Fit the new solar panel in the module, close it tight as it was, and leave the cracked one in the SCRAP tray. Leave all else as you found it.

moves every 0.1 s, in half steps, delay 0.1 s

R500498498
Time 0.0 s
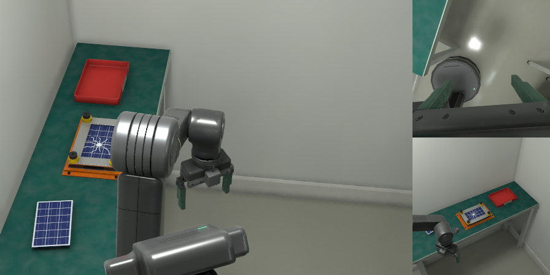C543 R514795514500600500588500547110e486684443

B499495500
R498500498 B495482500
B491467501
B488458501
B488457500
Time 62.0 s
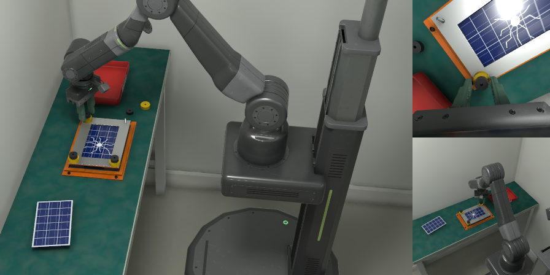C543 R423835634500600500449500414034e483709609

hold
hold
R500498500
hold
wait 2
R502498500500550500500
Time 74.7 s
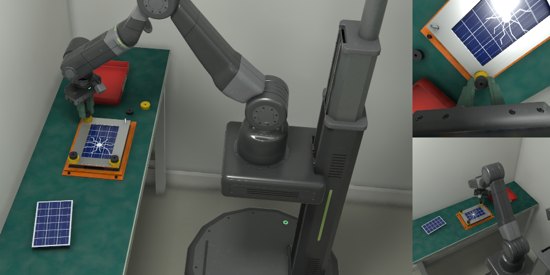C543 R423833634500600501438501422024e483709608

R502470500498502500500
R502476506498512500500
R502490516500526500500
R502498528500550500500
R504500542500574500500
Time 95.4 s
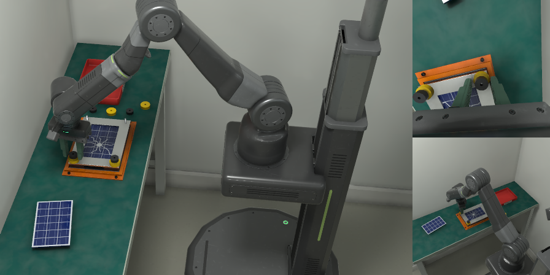C543 R420835588500600501406500534034e484709584

R502498500500618500500
R502498500500618500500
R500498500500618502500
R500500502500618502500
R502498500498618500500
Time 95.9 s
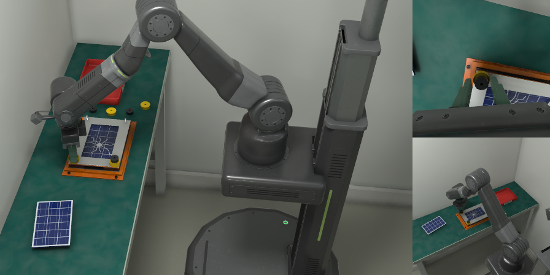C543 R420835588500600501490499600034e484709584

R502498500498618500500
R502498500500618500500
R502500502500618500500
R502500500500620500500
R502498500500620500500
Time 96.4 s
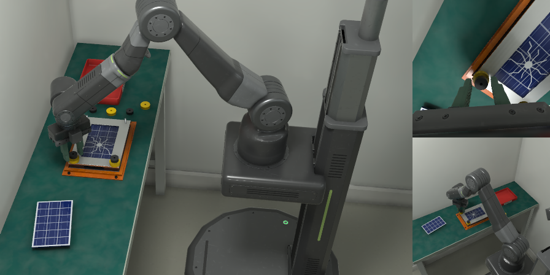C543 R420835588500600500585500552034e484709584

R502498500500618500500
R502498502500618500500
R502498502500618500500
R500498500500612502483
R500498500500580502500
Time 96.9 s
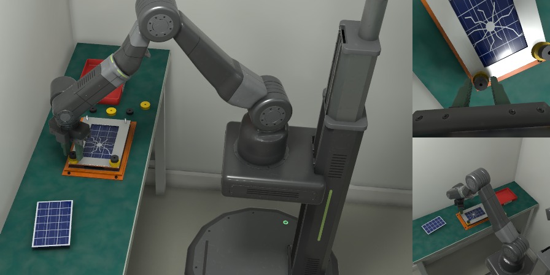C543 R420835588501600500584499445034e484709584

R502498500500544500500
R502498500500518500500
hold
hold
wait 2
R502498500500450500500
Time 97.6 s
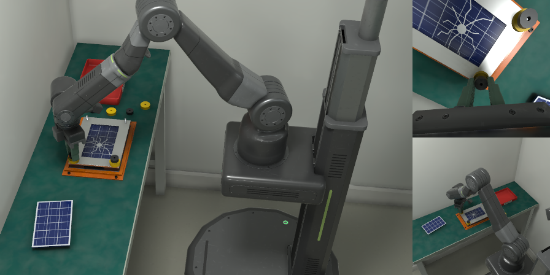C543 R419835588500600500555500416023e484709584

R502498500500400500500
R502498500500384500500
R502498502500382500500
R502498502500382500500
R502498502500382500500
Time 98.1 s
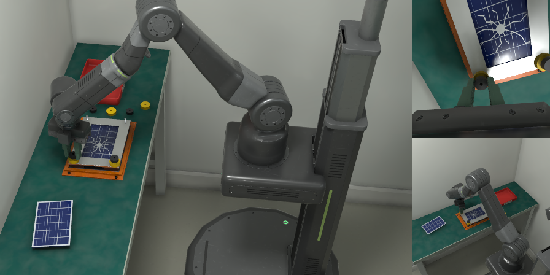C543 R420835588500600500599500483023e484709584

R502498500500382500500
R502498500500382500500
R502498500500382500500
R502498500500380500500
R502498500500380500500
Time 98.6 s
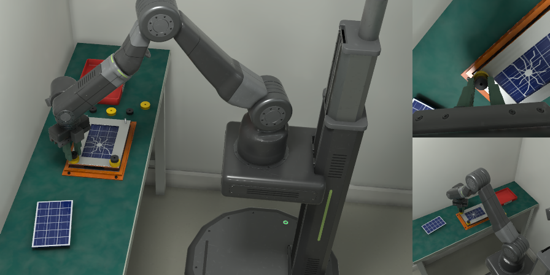C543 R420835588500600500558500581023e484709584

R502498500500382500500
R502498500500382500500
R500498500500382500500
R500498500500382500500
R502498500500382500500
